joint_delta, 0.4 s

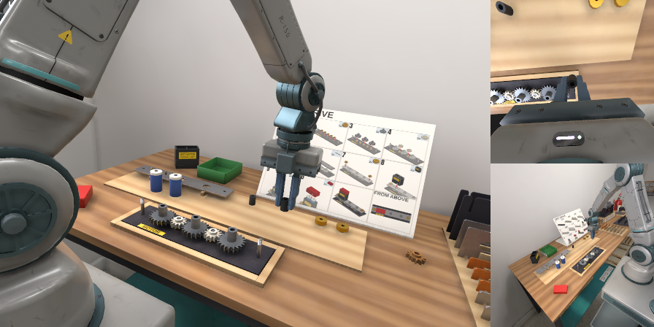R joints 16 23 -8 116 4 41 -27, 469 -172 959, 1 -1 -100, 0 -100 1, 16. Torso joints 532. Base. Camera -69 -311 1220, 87 38 -32, 43 -90 9

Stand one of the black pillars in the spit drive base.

R510435495644495424482492
